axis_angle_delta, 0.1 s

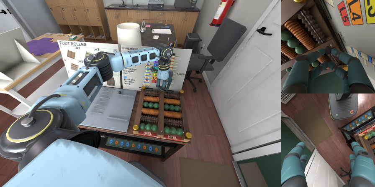R 316 -302 263, 0 0 -100, 16 99 0, 112, tips 19 -66 131, 19 66 131, -19 66 131, -19 -66 131. L 567 157 103, -3 -22 -97, 99 -10 -1, 13, tips 19 14 131, 19 -14 131, -19 -6 128, -19 7 128. Base. Head 33 49. Camera 119 42 548, 55 36 -75, 55 -84 0

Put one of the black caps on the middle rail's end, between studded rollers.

right position: 0.0 0.0 0.0
left position: 0.4 -1.3 0.0; rotation: -0.01 -0.09 -1.00 6.5; gripper: 0.0; thumb: 0.0 -0.8 -0.3; index: 0.0 1.4 -0.5; middle: 0.0 0.5 -0.2; ring: 0.0 -0.4 -0.2
base: 0.0 0.0 0.0
